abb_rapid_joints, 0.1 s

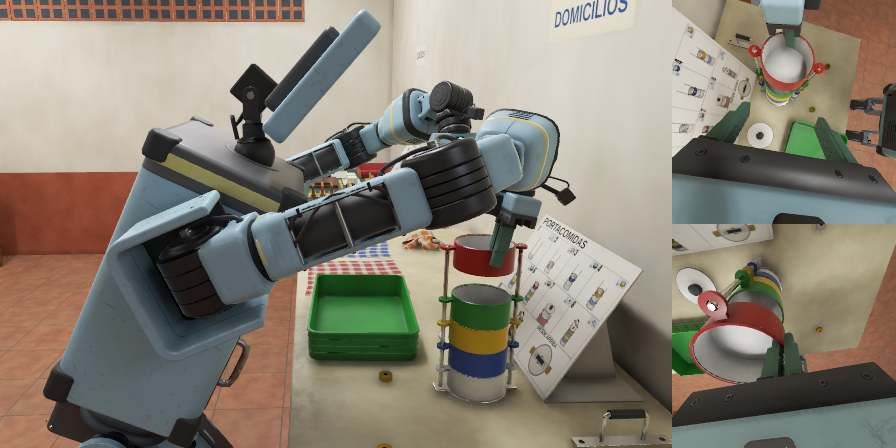R joints 139 13 -101 69 122 -100 53, 528 -67 286, -21 -2 -98, 5 -100 1, 4. L joints 132 38 -77 89 120 -86 -32, 518 112 372, 1 -53 -85, -100 -1 0, 90. Torso joints 410. Base. Camera 189 -928 580, 7 97 -25, 100 -7 0
T_ROB_R: MoveAbsJ [138.8,12.7,-101.0,68.6,121.9,-100.5,52.6], vmax, fine, tool0;
T_ROB_R: g_MoveTo 3.7;
T_ROB_L: MoveAbsJ [131.9,38.0,-76.9,88.7,120.3,-85.6,-32.2], vmax, fine, tool0;
T_ROB_L: g_MoveTo 90.2;
Set_torso [410.2];
Set_base [0.0,0.0,0.0];

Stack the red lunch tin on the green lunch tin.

T_ROB_R: MoveAbsJ [138.4,12.8,-101.1,69.0,121.7,-100.1,52.7], vmax, fine, tool0;
T_ROB_R: g_MoveTo 0.0;
Set_base [-0.1,0.0,0.0];
